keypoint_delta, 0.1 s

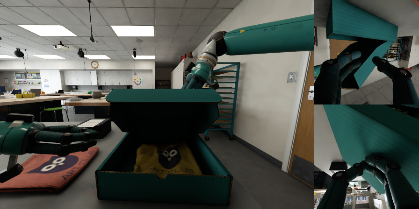R 71 47 344, -56 83 -9, 15 -1 -99, 0, tips 0 -5 145, 12 4 146, -12 4 147. L -173 116 253, 81 24 53, -55 1 83, 24, tips 0 21 145, 12 -20 146, -12 -20 147. Base. Head -3 8. Camera 240, 0 14 99, 100 0 0

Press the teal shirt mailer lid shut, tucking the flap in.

R500500500t500503499i500499499m500498499 L500500500502500496498500504t500500500i500500500m500500500 B500500500
